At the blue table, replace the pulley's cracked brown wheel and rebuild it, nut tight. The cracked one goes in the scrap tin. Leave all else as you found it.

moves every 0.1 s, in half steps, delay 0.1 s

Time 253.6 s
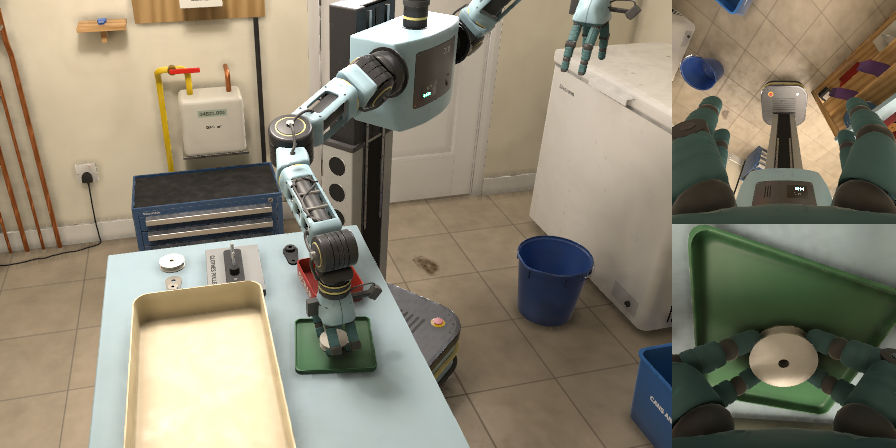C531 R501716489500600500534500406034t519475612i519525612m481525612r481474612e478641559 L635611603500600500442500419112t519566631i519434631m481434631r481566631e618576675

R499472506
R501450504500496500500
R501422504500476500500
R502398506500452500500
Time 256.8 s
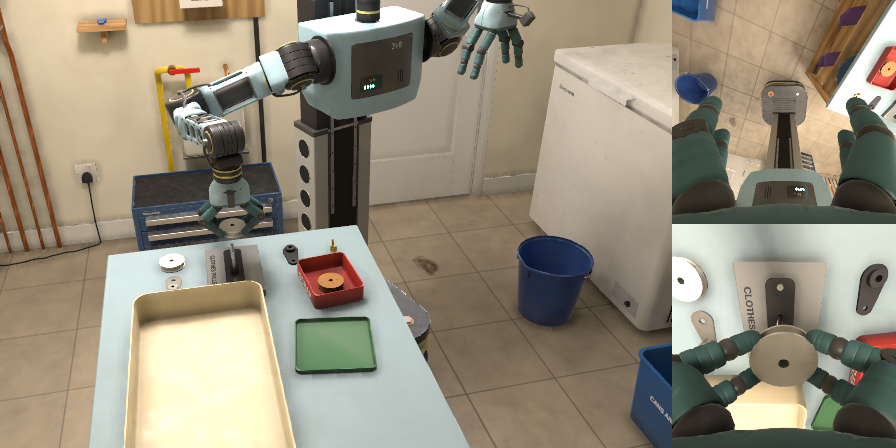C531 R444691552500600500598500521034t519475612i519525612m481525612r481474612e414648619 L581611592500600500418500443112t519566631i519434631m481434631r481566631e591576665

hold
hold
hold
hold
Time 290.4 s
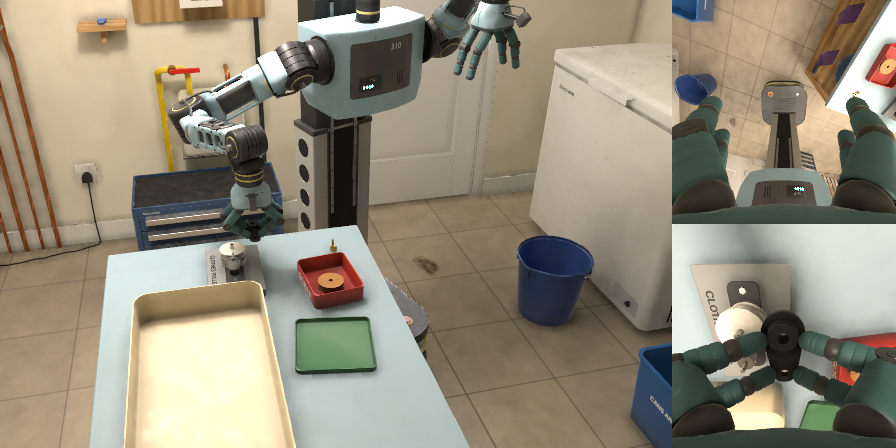C531 R457694553501600500598499521024t519479609i519519609m481516609r481485609e415652617 L581611592500600500418500443112t519566631i519434631m481434631r481566631e589576665

R457518475498502501500
R478518488
hold
hold
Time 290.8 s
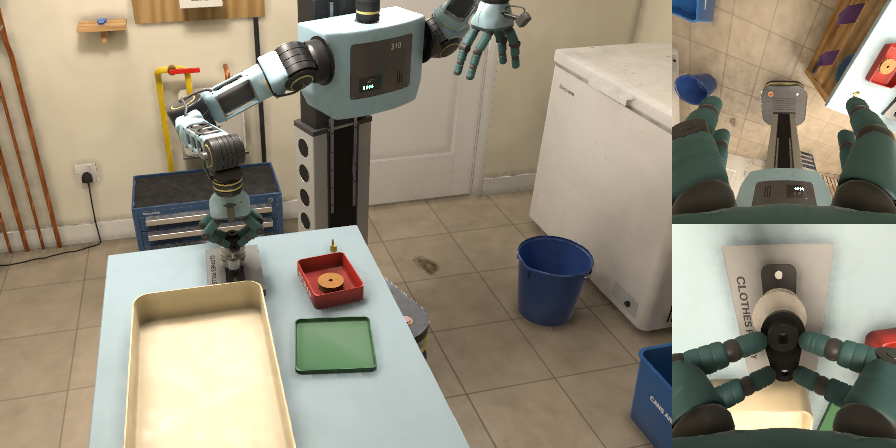C531 R446697546501600500598499520024t519479609i519519609m481516609r481485609e415651616 L581611592500600500418500443112t519566631i519434631m481434631r481566631e589576665

hold
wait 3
R499500503
R499502503
R499506503
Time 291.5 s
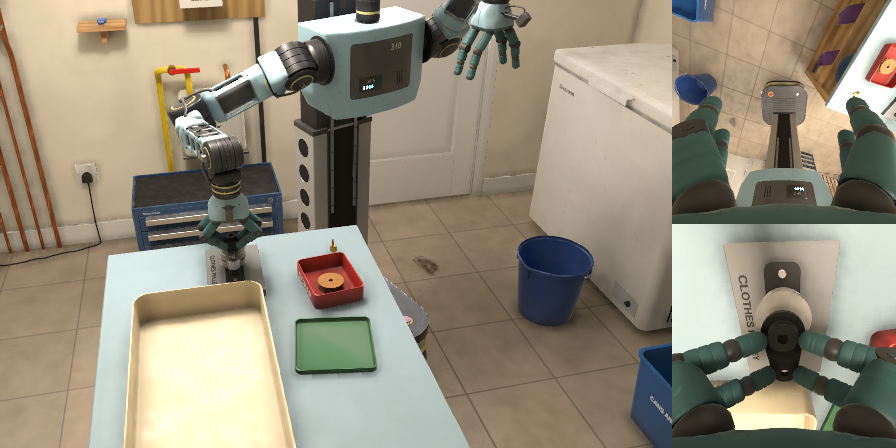C531 R445698546500600500598500519024t519479609i519519609m481516609r481485609e415651616 L581611592500600500418500443112t519566631i519434631m481434631r481566631e589576665

R501508502
R501510502
R501510502
R501510502
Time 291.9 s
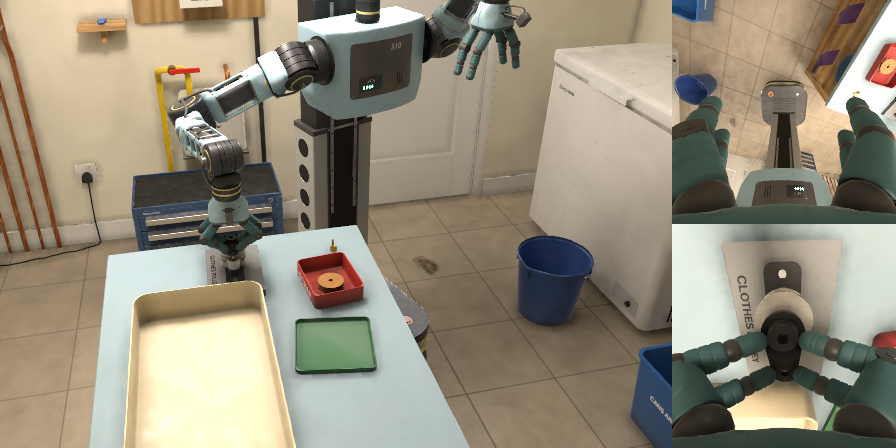C531 R445699546500600500598500519024t519479609i519519609m481516609r481485609e415651616 L581611592500600500418500443112t519566631i519434631m481434631r481566631e589576665

R501510504
R501510504
R499510503
R499510503
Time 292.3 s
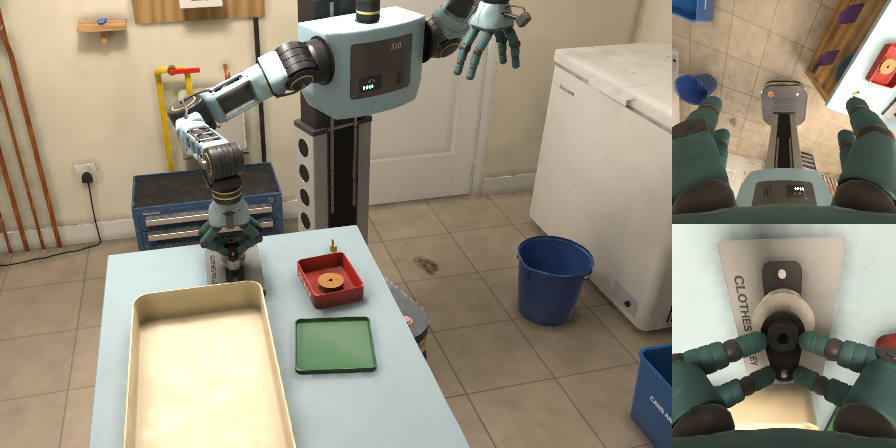C531 R445701546500600500598500519024t519479609i519519609m481516609r481485609e415652617 L581611592500600500418500443112t519566631i519434631m481434631r481566631e589576665

hold
hold
hold
Rt500506497i500490494m500491494r500509494
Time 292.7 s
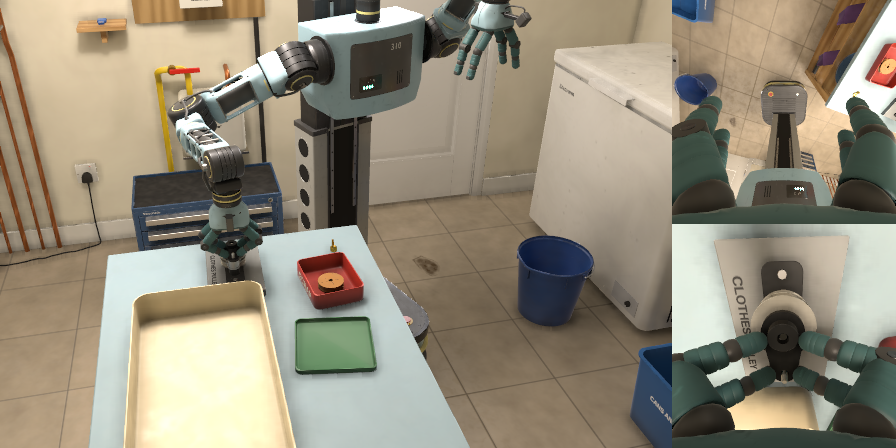C531 R445702546500600500598500519024t519479609i519519609m481516609r481485609e415652617 L581611592500600500418500443112t519566631i519434631m481434631r481566631e589576665

R501498502t500502499i500497498m500497498r500503498
Rt500499500i500501500m500501500r500499500
R501496502t500497500i500504500m500504500r500496500
R499494503t500495501i500505500m500506500r500494500
R499492503t500496502i500506502m500510502r500489502
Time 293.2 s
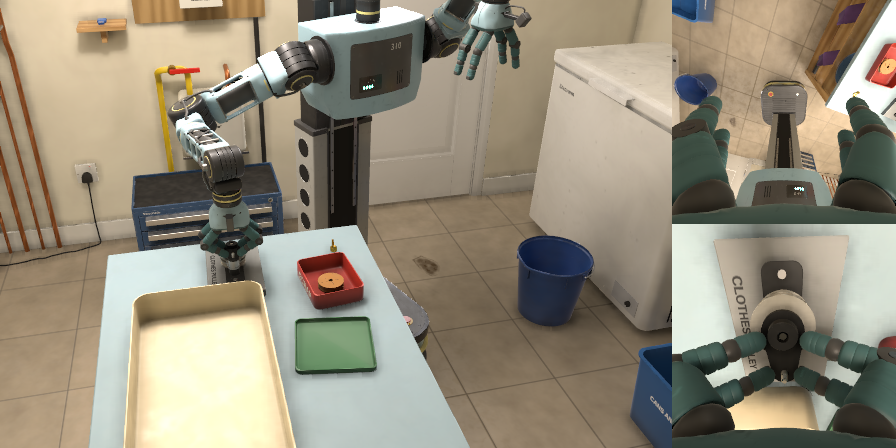C531 R445702546500600500598500519027t519478609i519521609m481518609r481483609e415652617 L581611592500600500418500443112t519566631i519434631m481434631r481566631e589576665

R499478503r500492502
R502462503t500502500i500499500m500502500r500498500
R513454508t500502499i500498499
R527456516
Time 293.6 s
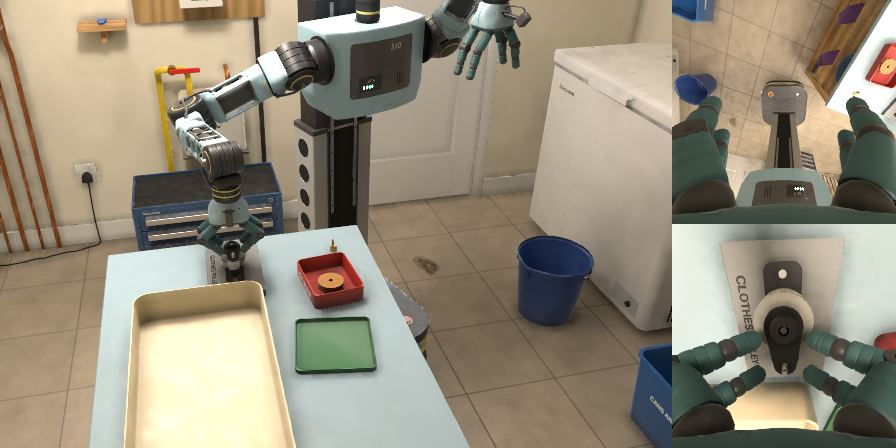C531 R445700546500600500598500519034t519475610i519525610m481525610r481475610e415652617 L581611592500600500418500443112t519566631i519434631m481434631r481566631e589576665

R554470527
R579484539
R600492549
R611496556e505484478
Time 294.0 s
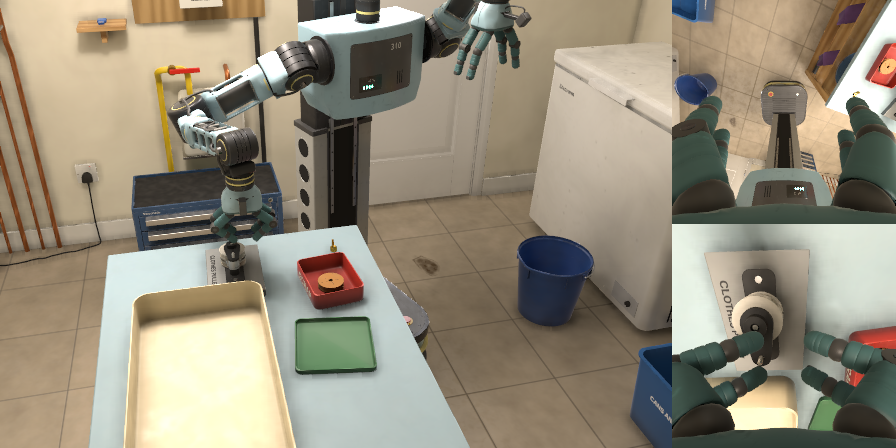C531 R454694550500600500598500519030t519477609i519523609m481523609r481477609e416651616 L581611592500600500418500443112t519566631i519434631m481434631r481566631e589576665

R616498560500498500500
R620498562
R623500563
R623500563501498497500
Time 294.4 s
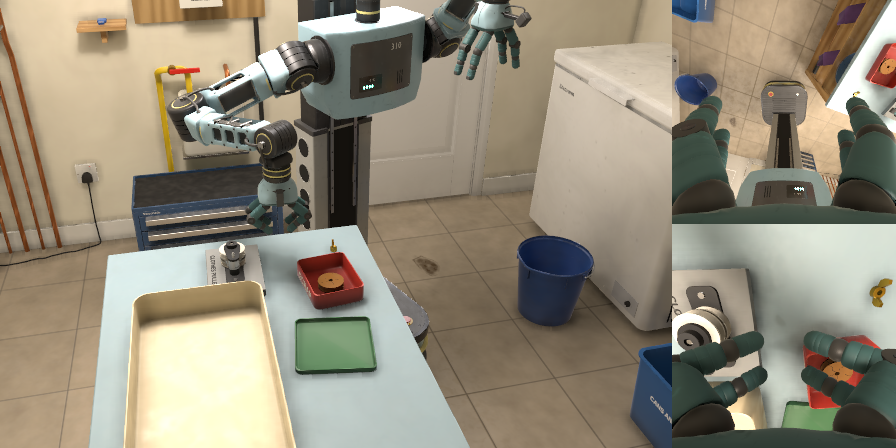C531 R472694558499600499598501520030t519477609i519523609m481523609r481477609e416648611 L581611592500600500418500443112t519566631i519434631m481434631r481566631e589576665

R622500561
R616504560
R597520553e565338414
R576540543e579364427
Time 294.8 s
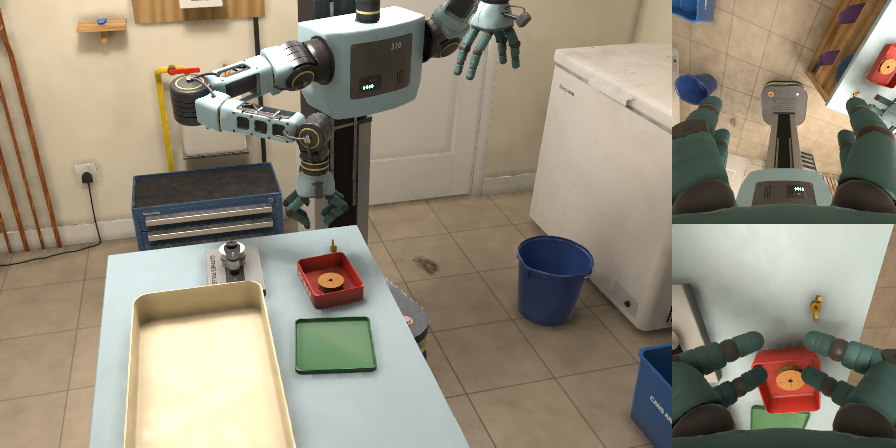C531 R492695567499600499598501521030t519477609i519523609m481523609r481477609e421633599 L581611592500600500418500443112t519566631i519434631m481434631r481566631e589576665

R551548531
R532546520
R515532512502498496500
hold
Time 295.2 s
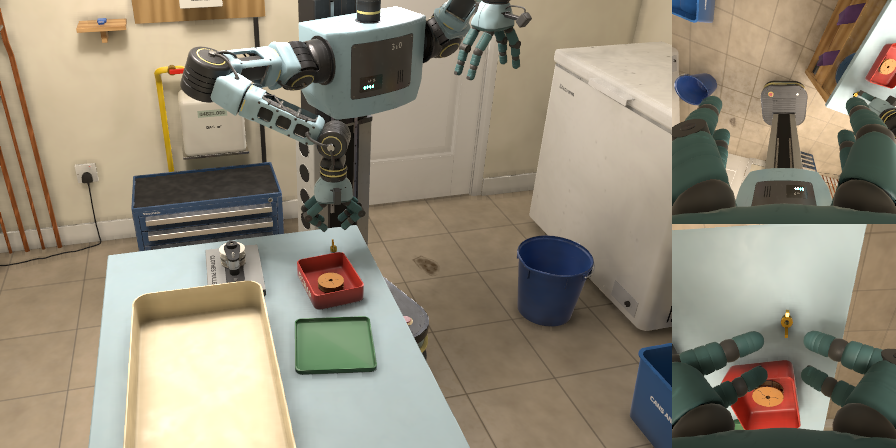C531 R499701572499600499598501521030t519477609i519523609m481523609r481477609e431615589 L581611592500600500418500443112t519566631i519434631m481434631r481566631e589576665

hold
hold
hold
R501510504500506500500
R498524508500512500500
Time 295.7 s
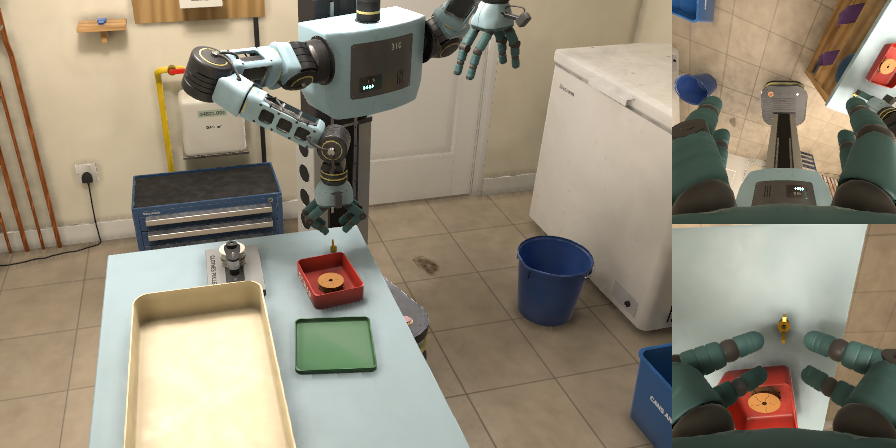C531 R500703572500600500598500521030t519477609i519523609m481523609r481477609e433615588 L581611592500600500418500443112t519566631i519434631m481434631r481566631e589576665

R498546508
R500562507
R501562504
R501552504t500505500i500495500m500495500r500505500
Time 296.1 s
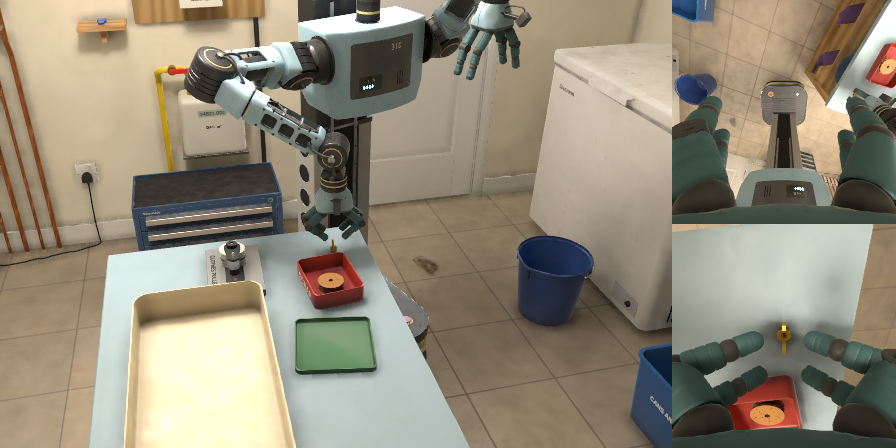C531 R500709573500600500599500516030t519477609i519523609m481523609r481477609e436615586 L581611592500600500418500443112t519566631i519434631m481434631r481566631e589576665

R499534503
Rt500505500i500495500m500495500r500505500
Rt500505500i500495500m500495500r500505500
Rt500505500i500495500m500495500r500505500
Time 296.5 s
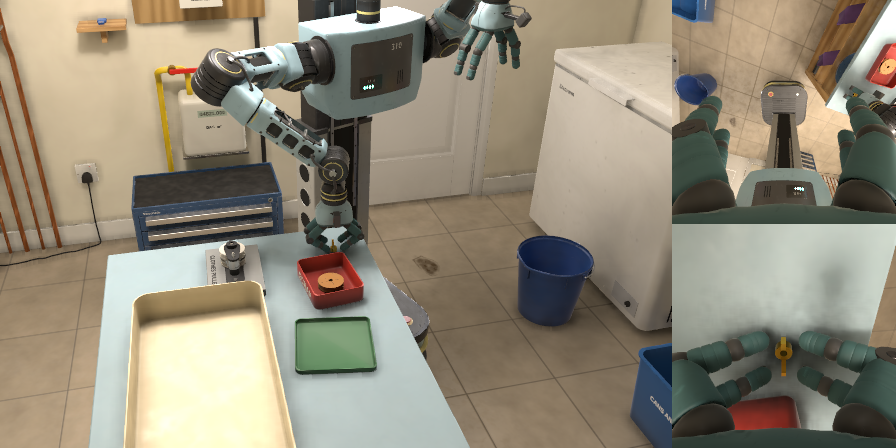C531 R500716573500600500599500516021t519481609i519519609m481519609r481481609e439615583 L581611592500600500418500443112t519566631i519434631m481434631r481566631e589576665

Rt500505500i500495500m500495500r500505500
Rt500505500i500495500m500495500r500505500
Rt500505500i500495500m500495500r500505500
Rt500505500i500495500m500495500r500505500
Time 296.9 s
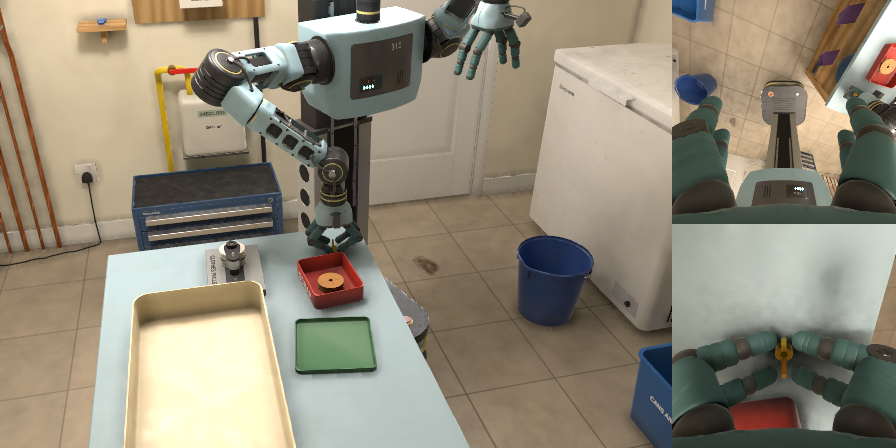C531 R500716573500600500599500516010t519487609i519513609m481514609r481487609e440615583 L581611592500600500418500443112t519566631i519434631m481434631r481566631e589576665

Rt500505500i500495500m500495500r500505500
Rt500505500i500495500m500495500r500505500
Rt500500499i500501500m500497500r500503500
Rt500503497i500495496m500495496r500505496
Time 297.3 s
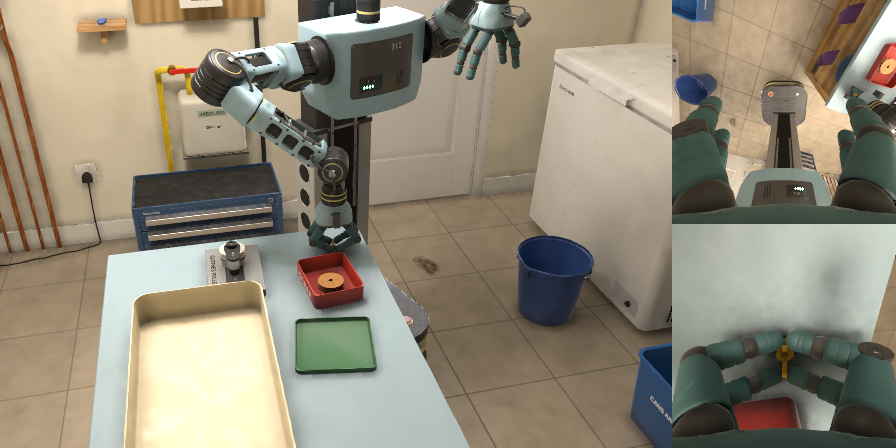C531 R500716573500600500599500516001t519492610i519509609m481509609r481491610e439615583 L581611592500600500418500443112t519566631i519434631m481434631r481566631e589576665

Rt500506494i500490491m500491491r500510491
Rt500509493i500486488m500487488r500513488
Ri500487490
R499496503i500488491m500489491
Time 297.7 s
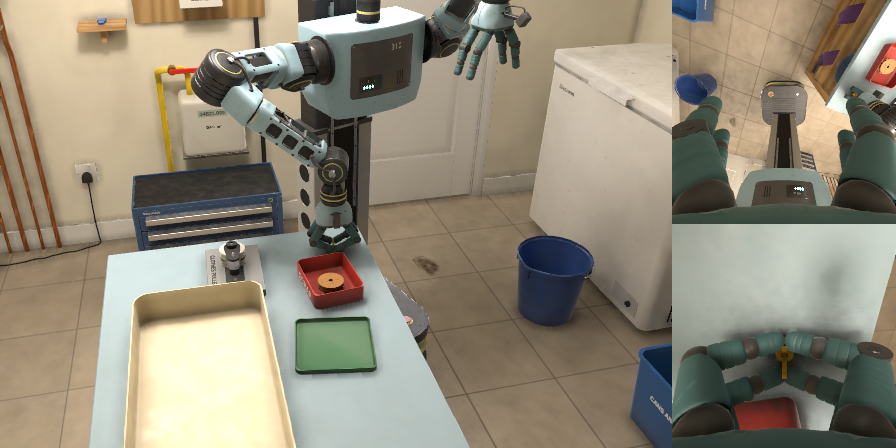C531 R500716573500600500599500516000t519493608i519508608m481507608r481493608e439615583 L581611592500600500418500443112t519566631i519434631m481434631r481566631e589576665

R499490503r500511491
R501476504t500505496i500492494m500493494r500508494
R501456502t500505497m500493495
R497428499
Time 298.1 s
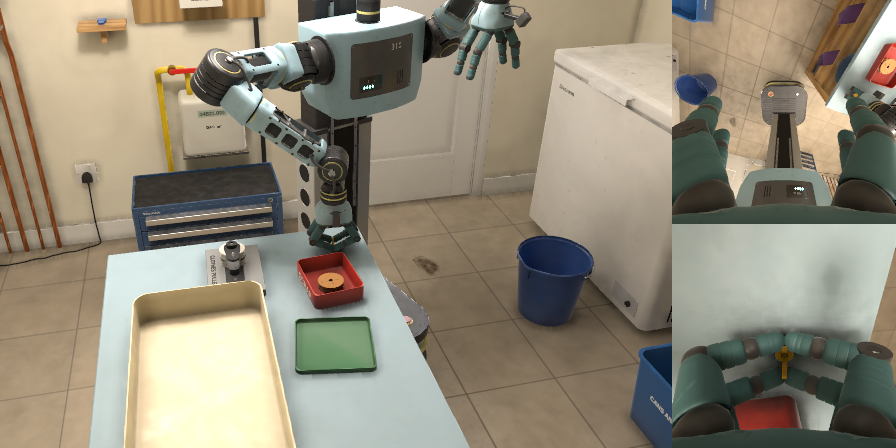C531 R500715573500600500599500516000t519494608i519508608m481507608r481493608e439615584 L581611592500600500418500443112t519566631i519434631m481434631r481566631e589576665

R489408495498498501500
R470402484500484500500t500506495i500490493m500491493r500509493
R448410472500464500500t500507495i500489492m500490492r500510492
R426434457500438500500t500508494i500488491m500489491r500511491e420658582
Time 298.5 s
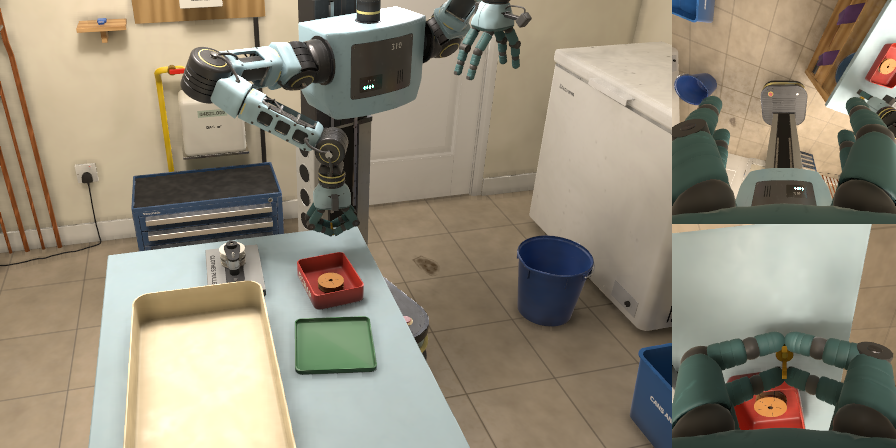C531 R498703572500600499598500518000t519493608i519508608m481507608r481493608e430616590 L581611592500600500418500443112t519566631i519434631m481434631r481566631e589576665

R408460448501418502500e444668582
R391482440499408503500e467634577
R380494438501406504500
R375498434501406504500
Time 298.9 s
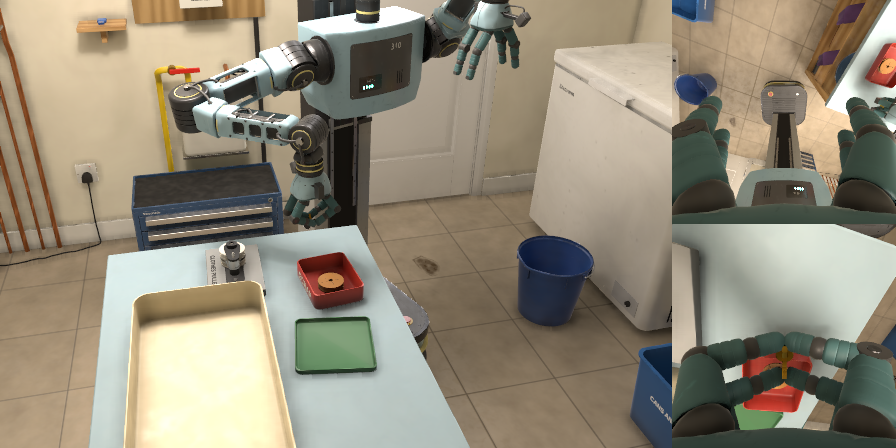C531 R488694565502600500588499548000t519494608i519508608m481507608r481493608e419641603 L581611592500600500418500443112t519566631i519434631m481434631r481566631e589576665

R374500432498406504500
R376500431498406504500
R378500432498408504500
R385498434498414504500
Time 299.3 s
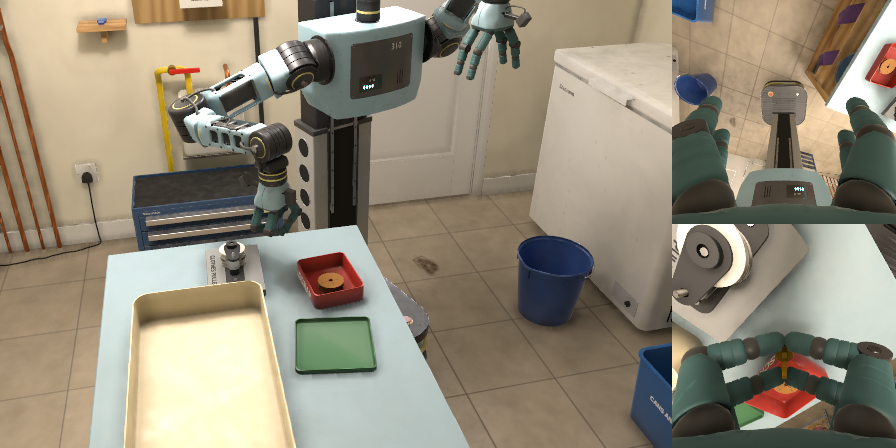C531 R469694554502600500553499585000t519494608i519508608m481507608r481493608e417649611 L581611592500600500418500443112t519566631i519434631m481434631r481566631e589576665

R398500443498422504500
R423506455498440501500
R448514472498458501500
R471512485
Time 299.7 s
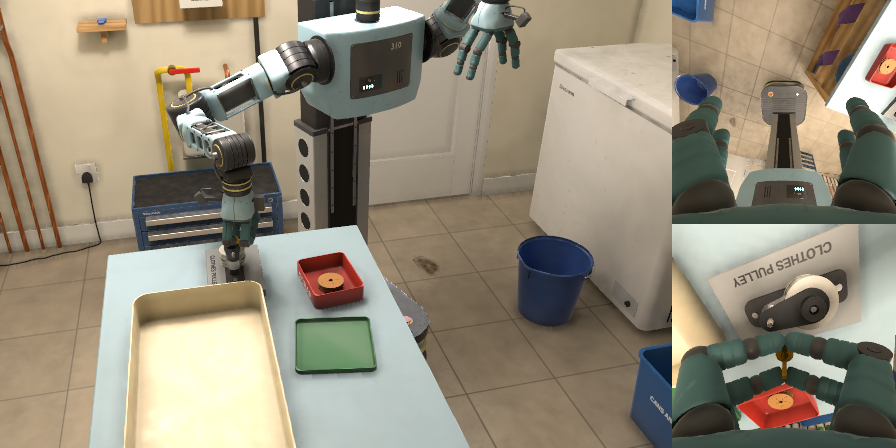C531 R450695543501600501506499600000t519494608i519508608m481507608r481493608e416648611 L581611592500600500418500443112t519566631i519434631m481434631r481566631e589576665

R485508495
hold
hold
R499498503499500503500
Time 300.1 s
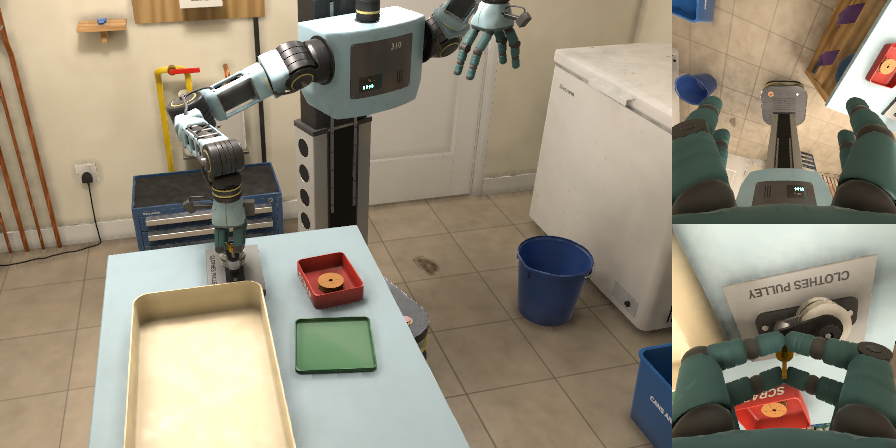C531 R447696541501600500497500600000t519494608i519508608m481507608r481493608e416648611 L581611592500600500418500443112t519566631i519434631m481434631r481566631e589576665

hold
hold
hold
hold
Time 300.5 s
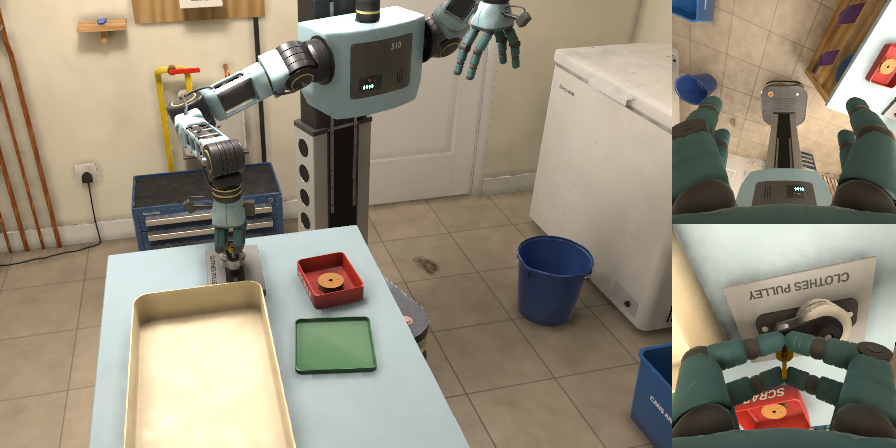C531 R447696541500600500496500600000t519494608i519508608m481507608r481493608e416647611 L581611592500600500418500443112t519566631i519434631m481434631r481566631e589576665

R501500502
R501504502
R501506502
R499508503
R499508503
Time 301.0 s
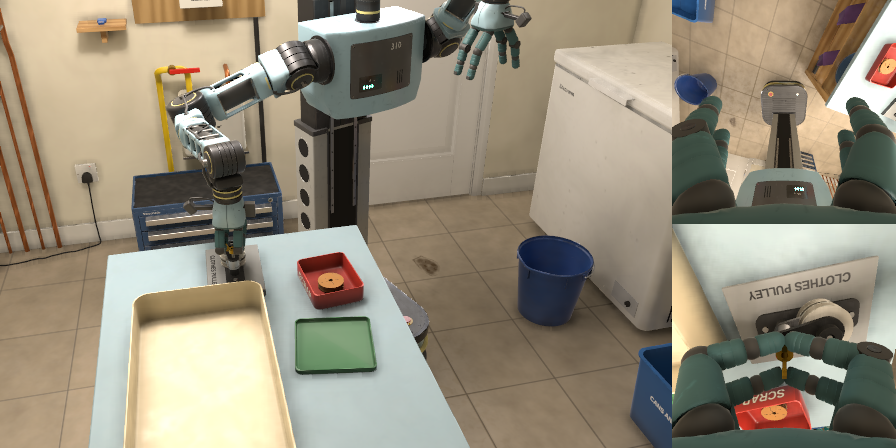C531 R447697540500600500496500600000t519494608i519508608m481507608r481493608e416647611 L581611592500600500418500443112t519566631i519434631m481434631r481566631e589576665

R499510503
R499510503
hold
hold
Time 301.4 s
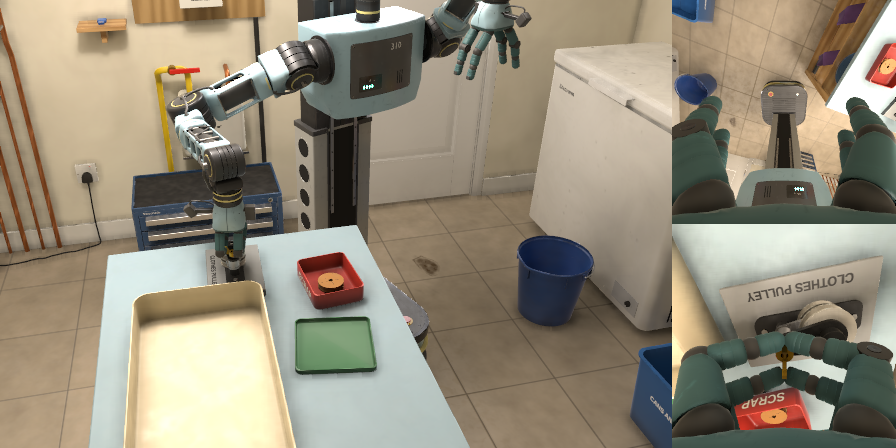C531 R447699541500600500496500600000t519494608i519508608m481507608r481493608e417648611 L581611592500600500418500443112t519566631i519434631m481434631r481566631e589576665

hold
hold
R501500502499548498500t500506496i500489491m500490493r500510492
R499500503499598498500e502504499
R499500503499638498500i500490492m500491494r500509493
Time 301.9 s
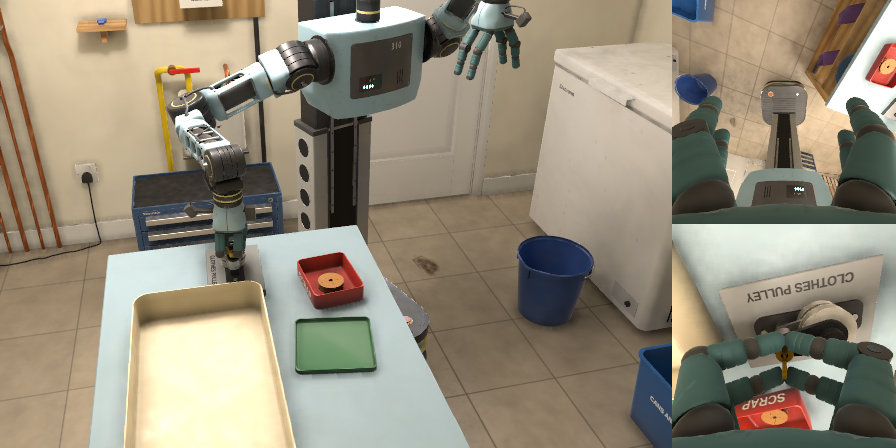C531 R447699541500600500501500600000t519494608i519508608m481507608r481493608e417648611 L581611592500600500418500443112t519566631i519434631m481434631r481566631e589576665

R499500503500654500500t500505496
R499500503500658500500m500492494r500508494
R501500502500660500500i500491493
R501500502500662500500
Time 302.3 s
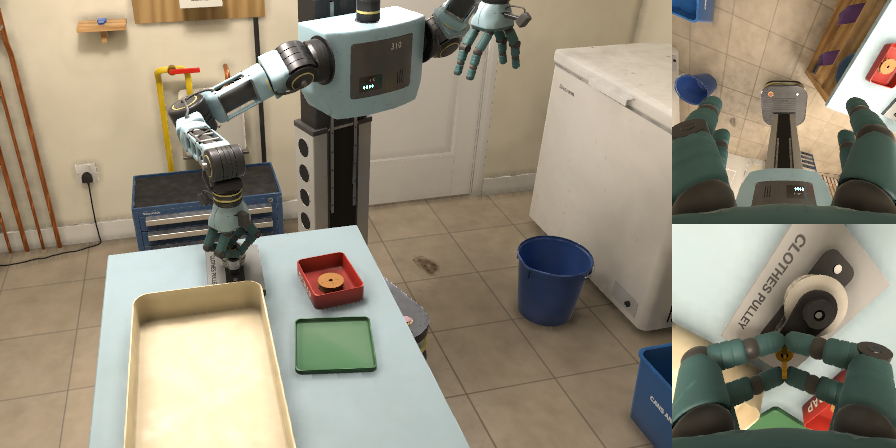C531 R447699540500600500563500578000t519493608i519508608m481507608r481493608e417650611 L581611592500600500418500443112t519566631i519434631m481434631r481566631e589576665

R502500503500662500500e509518499
R502500503499662498500
R502500503499662498500
R502500503500662500500
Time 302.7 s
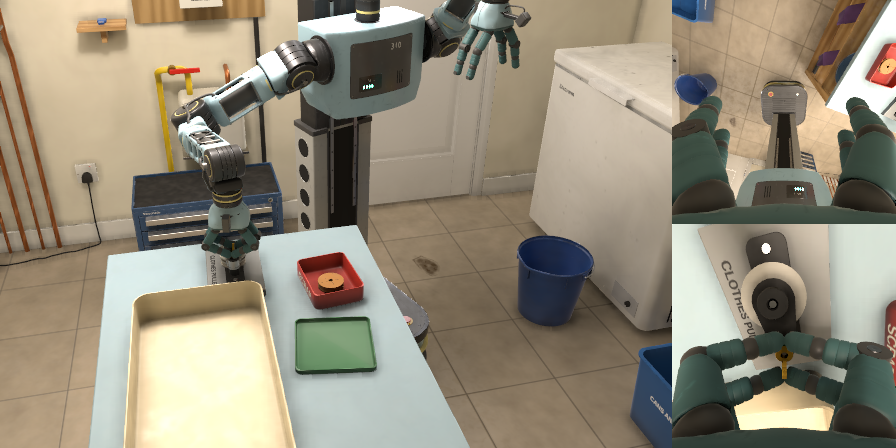C531 R446699541500600500600500491000t519493608i519508608m481507608r481493608e418653611 L581611592500600500418500443112t519566631i519434631m481434631r481566631e589576665

R502500503500662500500e513526498
R501500502500662500500e506512498
R501500502500662500500e503506498
R501500502500662500500e499496498
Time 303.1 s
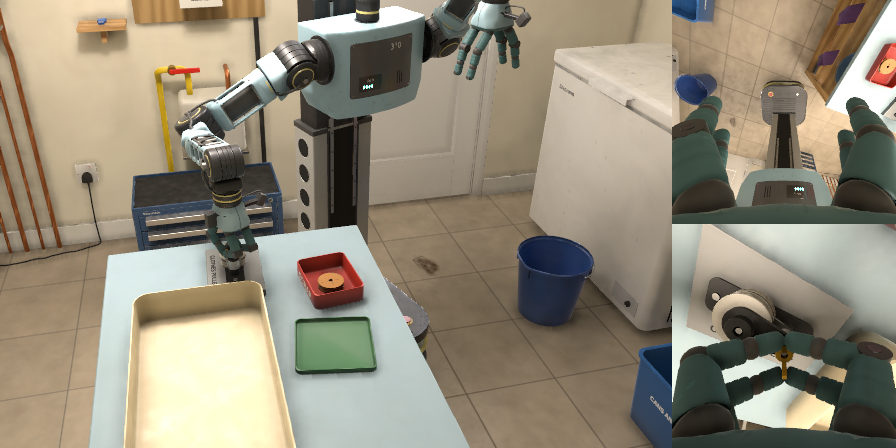C531 R446699541500600500556500417000t519493608i519508608m481507608r481493608e420657612 L581611592500600500418500443112t519566631i519434631m481434631r481566631e589576665

R501500502500662500500e500498500
R501500502500662500500e500498500
R501500502500662500500e500498500
R501500502500662500500
